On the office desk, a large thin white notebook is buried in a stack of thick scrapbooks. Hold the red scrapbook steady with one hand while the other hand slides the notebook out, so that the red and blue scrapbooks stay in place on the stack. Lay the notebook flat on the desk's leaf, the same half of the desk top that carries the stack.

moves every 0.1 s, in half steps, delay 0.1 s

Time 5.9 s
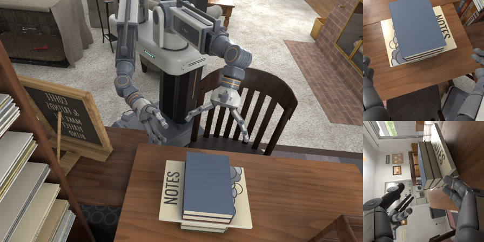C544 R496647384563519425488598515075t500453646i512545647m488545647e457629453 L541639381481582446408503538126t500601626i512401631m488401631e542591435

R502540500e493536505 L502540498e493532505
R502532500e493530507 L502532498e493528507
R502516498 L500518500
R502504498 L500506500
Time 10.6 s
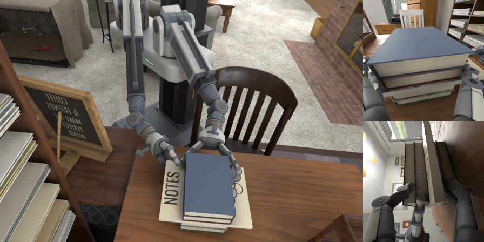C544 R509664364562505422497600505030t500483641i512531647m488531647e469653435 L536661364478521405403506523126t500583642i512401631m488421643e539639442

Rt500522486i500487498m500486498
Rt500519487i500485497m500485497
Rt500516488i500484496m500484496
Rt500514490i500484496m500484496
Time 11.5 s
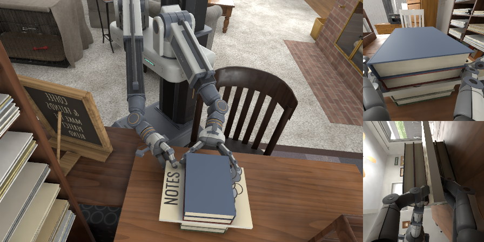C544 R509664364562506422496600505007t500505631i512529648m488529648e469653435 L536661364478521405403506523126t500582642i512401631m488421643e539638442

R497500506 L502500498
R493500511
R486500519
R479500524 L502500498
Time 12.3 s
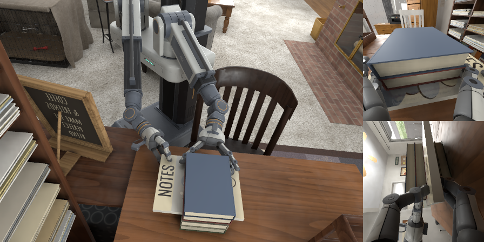C544 R503664373562506422497600504007t500504631i512529648m488529648e463652443 L536661364478521405403505524126t500583642i512401631m488421643e539638442

R461502550 L504500500
R458500556
R456502560498498500500
R453502562498496498500 L502500500
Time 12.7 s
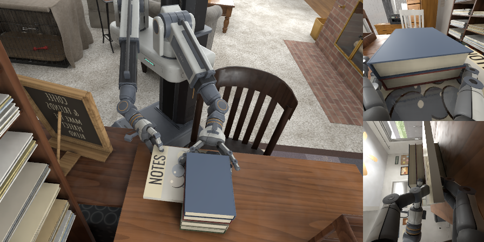C544 R495664384563506422496600504008t500504631i512529648m488529648e456651454 L536661365478521405403506523126t500583642i512401631m488421643e539638442

R451504563500496498500 L502498500
R451504565500496500500 L502496498
R453502564500494500500 L502496498
R453502564
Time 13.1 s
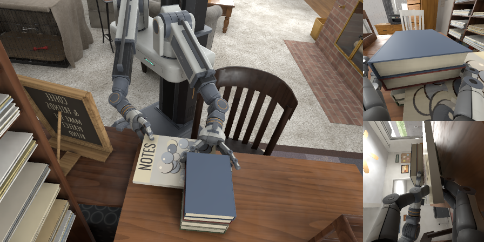C544 R484664399565506425497600505008t500504631i512529648m488529648e447651465 L536659365479521405403506523126t500582642i512401631m488421643e539637442

R453504564498494500500
R453504562498494500500
R456502558500494500500
R462500554500494498500 L502500498
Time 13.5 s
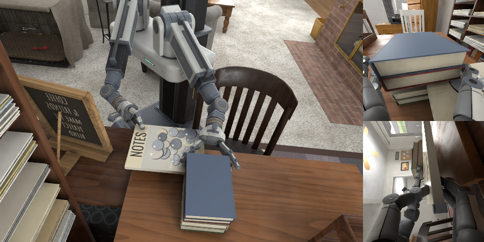C544 R474664412568506427496600505007t500504631i512529648m488529648e437650477 L536660365479521405403506523126t500582642i512401631m488421643e539637442

R465502547498494498500
R468502541498494498500 L502502498
R472504535500494500500i500494498m500493498 L502510498
R477504532i500491497m500489497 L502518498
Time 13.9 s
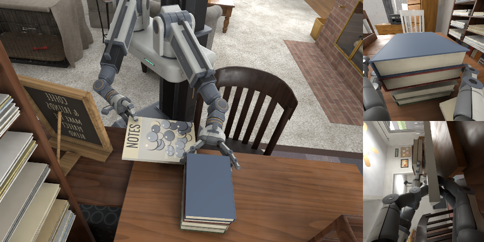C544 R468664420570506429496600504010t500503633i512530648m488531648e430649484 L536661365479521405403506523126t500582642i512401631m488421643e539638442

R481506526498496498500i500488497m500485497 L500520498
R486506523i500484497m500482497 L500518500
R488504515498498498500i500484497 L500514500
R491502511
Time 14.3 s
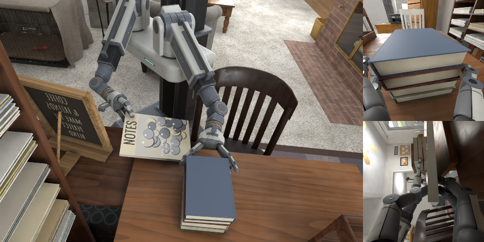C544 R464665425572506431496600504010t500504632i512531647m488533648e427650488 L536664365479521405403506523126t500582642i512401631m488421643e539641442

R495502506498498498500
L502502498
hold
hold
hold
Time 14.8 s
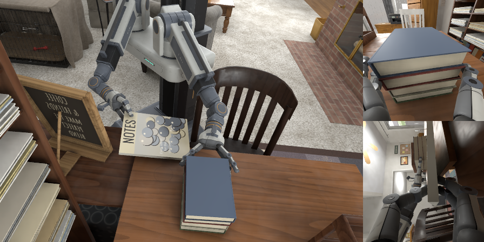C544 R464665426572506431496600504010t500504632i512531647m488532648e426650488 L536664365479521405403506523126t500582642i512401631m488421643e539641442

hold
hold
R502498500
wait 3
Lt500493504i500501500m500508504
Lt500501500i500499500m500500501
Lt500501499i500497498m500499499
L502502500t500502498i500495497m500498498
L505500511502502500500t500503498m500497498
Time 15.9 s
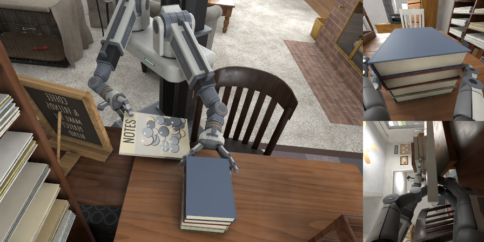C544 R464665426572506431496600504010t500504632i512531647m488533648e426650488 L536664365479521405403506523126t500585641i512400630m488419642e539641442

L512498523504506502500t500512491m500488493
L515490532504512500500t500516487m500482490
L517486532506516497500m500484490
L512486523508518497500
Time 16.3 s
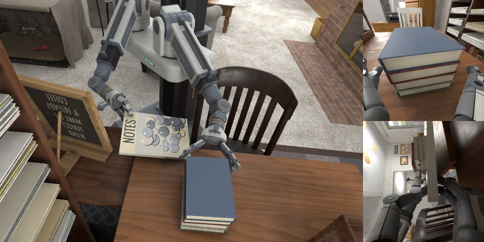C544 R464665426572506431496600504010t500504632i512531647m488533648e426650488 L538662370473523407404505529126t500596631i512397628m488406634e544638446

L509488515506518497500
L505494507504512498500
Lt500500499i500501501m500499499
Li500502501
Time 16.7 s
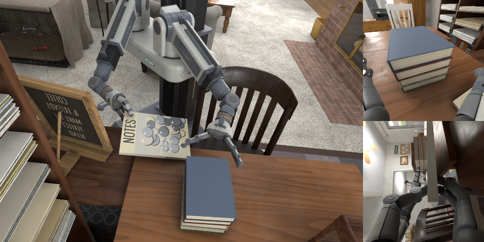C544 R464665426572506431496600504010t500504632i512531647m488533648e426650488 L539660373464528411408505539126t500601627i512397628m488400630e548635445

hold
R502498498 L502502500t500496504i500505503m500505503
R504490496 L506500503502498504500t500488510i500512507m500513508
R508480497500498498500 L512494505503498508500t500488510i500513508m500513508
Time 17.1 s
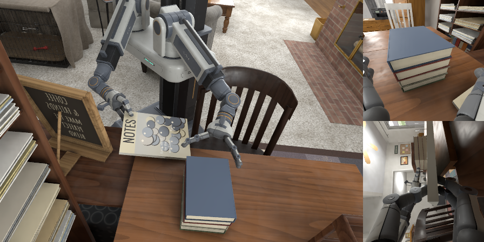C544 R464664426572506431496600504011t500504632i512531647m488533648e426649488 L540660373464528411408504538126t500597630i512403632m488405633e548635446

R512470497498496496500 L517488510505498515500t500488510i500512508m500512508
R517460496498494496500 L523484512506498521500t500489508i500510507m500512508
R521446494497494494500 L528480517509496527500t500488508i500512508m500511508
R525438493497494492500 L532474519511496529500t500487507i500513508m500512507
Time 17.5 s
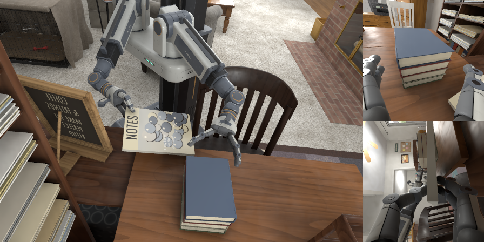C544 R467656425575505434497600504011t500504632i512531647m488533648e428643487 L544656376462526411407489536126t500583641i512417641m488419643e553632447

R529436491497496492500 L532470519511496533500t500489504i500513505m500513504
R529438489497496494500 L532468519510496535500t500491502i500513503m500515502
R530440487497496494500 L530470519512496535500t500494501i500511501m500513500
R528444481497498494500 L526472519512496535500t500497500i500512500m500511499
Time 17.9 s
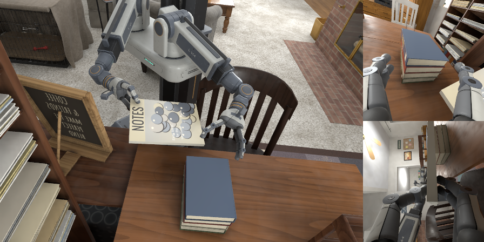C544 R473642423577501436500600502011t500504632i512531647m488533648e431634484 L550649381459524412412463531119t500570646i512433647m488436647e559628450

R529448477497502492500 L522472518512496535500t500497500i500511500m500511500
R529454473497504492500 L518474518512496535500t500491500i500511500m500512500
R528460467497506494500 L514476516514498536500t500490500i500511500m500512500
R528464461497508494500 L511478513514498536500t500490500i500511500m500505500
